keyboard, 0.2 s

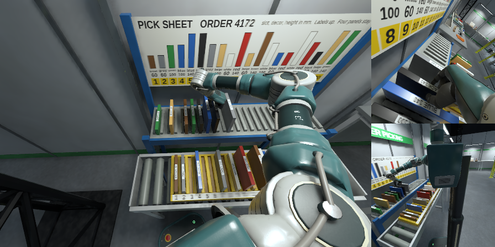R 165 542 544, -1 99 10, 100 0 4, 14, tips 15 26 124, 15 67 126, 6 43 74, -10 40 66, -21 39 60. Base. Head -26 52. Camera 1578, 0 79 61, 100 0 0

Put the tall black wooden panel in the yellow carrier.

> a1 f1
